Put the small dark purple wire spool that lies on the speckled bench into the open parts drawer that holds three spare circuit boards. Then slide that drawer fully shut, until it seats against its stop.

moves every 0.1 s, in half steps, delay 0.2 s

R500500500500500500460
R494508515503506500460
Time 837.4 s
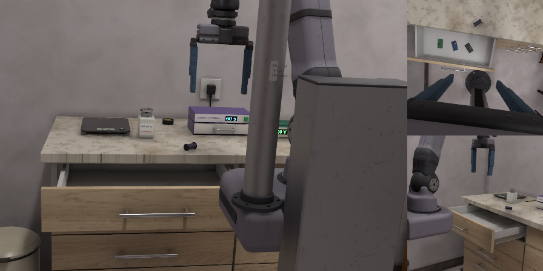C513 R515550584500600501598500518128e551481517

R483522538506514498460
R476536561510522497461
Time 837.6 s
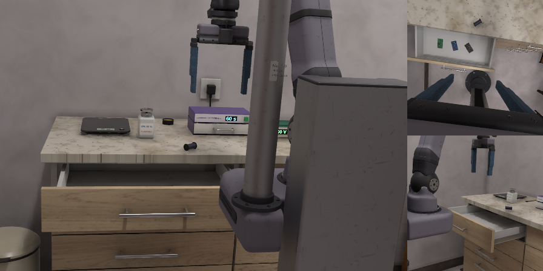C513 R514550585500600502599500517095e550482517

R469546576513528498500
R469550578515532496500
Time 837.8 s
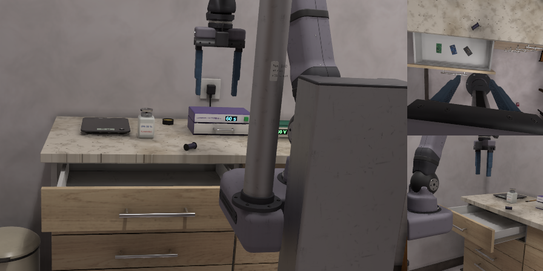C513 R511554591502600505600498509057e548483522

R471550577516534495500
R471548572518534497500
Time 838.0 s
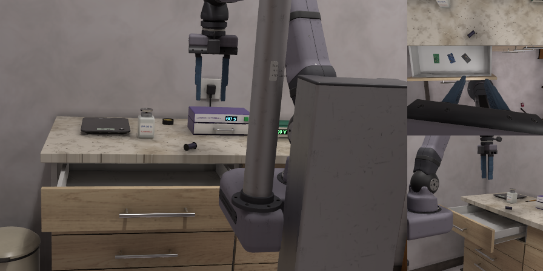C513 R508559600504599509600496497056e544486527

R473546570518534497500
R475546569518534497500
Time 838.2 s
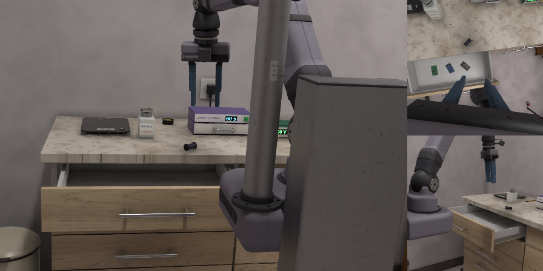C513 R505565608507599515599495484056e540490532

R473550570518534497500
R475552569518534497500
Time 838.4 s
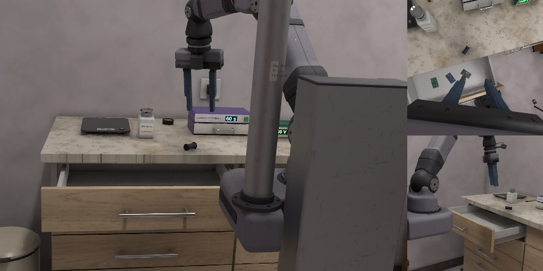C513 R502570615511598519596495471056e535494538

R475554569518534497500
R475556566516532495500
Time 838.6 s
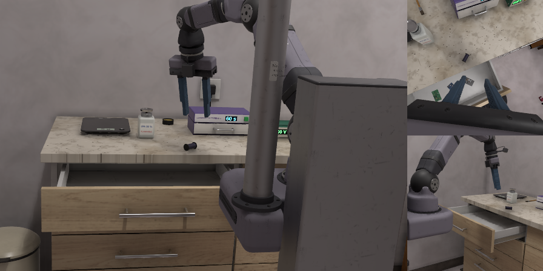C513 R500575623515596523591496458056e531501543

R474556562515528496500
R478548551512522499500
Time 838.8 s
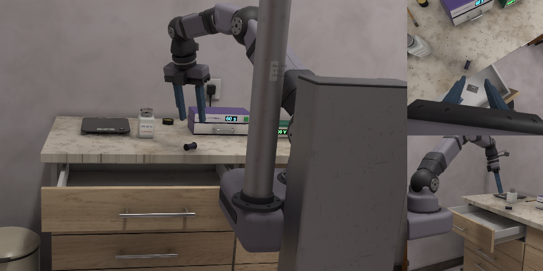C513 R497581630520594527585497447056e526509548

R486536538509516498500
R492520523507508500500
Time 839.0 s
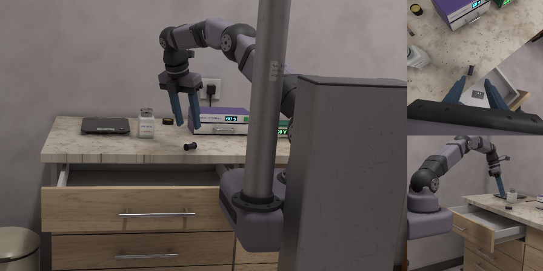C513 R495587636523593528580499439056e522519553

hold
hold
